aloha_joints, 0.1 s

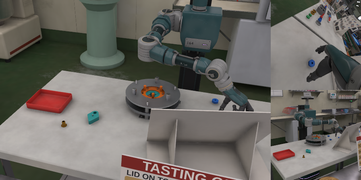R joints 84 7 -89 81 91 -52 -14, 515 218 42, 3 1 -100, 10 99 1, 96, tips 15 -11 123, 24 103 125, 7 104 125, -10 40 66, -21 39 60. Torso joints 628. Base. Camera 1511 37 718, -83 -21 -52, -26 97 2
[1.473, 0.129, -1.560, 1.407, 1.589, -0.904, -0.245, 1.00, 0.015, -0.011, 0.123, 0.024, 0.103, 0.125, 0.007, 0.104, 0.125, -0.010, 0.040, 0.066, -0.021, 0.039, 0.060, 0.628, 0.000, 0.000, 0.000]

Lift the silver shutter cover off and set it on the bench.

[1.521, 0.142, -1.543, 1.426, 1.599, -0.958, -0.188, 0.78, 0.015, 0.002, 0.124, 0.024, 0.088, 0.126, 0.007, 0.093, 0.125, -0.010, 0.040, 0.066, -0.021, 0.039, 0.060, 0.628, 0.000, 0.000, 0.000]
